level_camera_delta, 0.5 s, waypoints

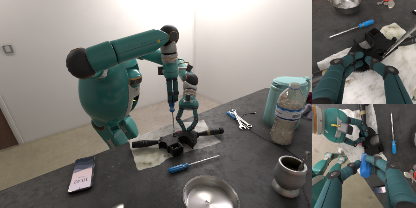R 40 285 652, 0 100 0, 8 0 -100, 10, tips 0 -14 145, 12 12 145, -12 15 146. L 100 435 658, -20 69 -69, -96 -1 27, 2, tips 0 10 146, 12 -9 146, -12 -9 146. Camera 493, -3 42 90, 100 8 0

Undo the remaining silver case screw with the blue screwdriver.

R499501502500500500490t500523489i500482492m500477489 L499506501501500500503t500500499i500500500m500495502
